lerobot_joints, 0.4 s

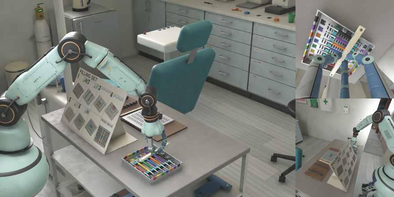R joints 41 39 90 4 41 47, 432 -382 79, 7 -7 -99, -1 -100 7, 15, tips 0 -17 146, 12 7 145, -13 8 146. Torso joints 305. Base. Camera -466 -1467 1015, 56 70 -44, 77 -63 -3
{"j1.pos": 40.6, "j2.pos": 39.2, "j3.pos": 89.8, "j4.pos": 4.5, "j5.pos": 41.0, "j6.pos": 46.9, "grip.pos": 10, "thumb_x.pos": 0.0, "thumb_y.pos": -17.1, "thumb_z.pos": 146.1, "index_x.pos": 12.1, "index_y.pos": 6.9, "index_z.pos": 145.3, "middle_x.pos": -13.1, "middle_y.pos": 7.5, "middle_z.pos": 146.0, "t1.pos": 304.9, "forward.pos": 0.0, "left.pos": 0.0, "turn_left.pos": 0.0}

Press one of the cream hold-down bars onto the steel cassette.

{"j1.pos": 42.1, "j2.pos": 42.2, "j3.pos": 87.1, "j4.pos": 2.9, "j5.pos": 44.5, "j6.pos": 46.9, "grip.pos": 0, "thumb_x.pos": 0.0, "thumb_y.pos": -12.2, "thumb_z.pos": 144.1, "index_x.pos": 11.4, "index_y.pos": 4.3, "index_z.pos": 144.6, "middle_x.pos": -12.8, "middle_y.pos": 4.8, "middle_z.pos": 145.4, "t1.pos": 304.9, "forward.pos": 0.0, "left.pos": 0.2, "turn_left.pos": 0.0}
